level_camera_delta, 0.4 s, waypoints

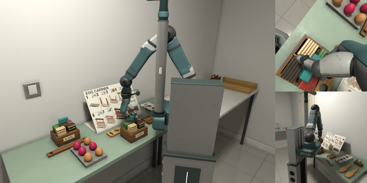R -33 551 1068, 50 80 34, -66 60 -45, 0, tips 67 42 112, 21 44 118, 5 45 116. Base. Camera 692, 0 34 94, 100 0 0

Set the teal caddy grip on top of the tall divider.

R500500500t504501497i499497499 B500500500
